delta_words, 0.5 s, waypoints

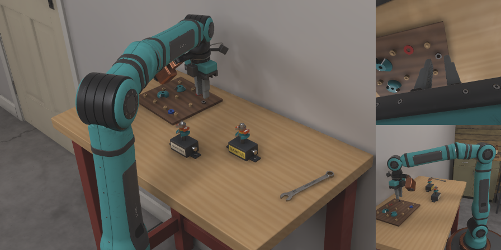R -25 906 1600, 0 100 -1, 63 0 -78, 23. Camera 957, -4 54 84, 100 8 0

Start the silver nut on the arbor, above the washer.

R down 28 tipaway 0
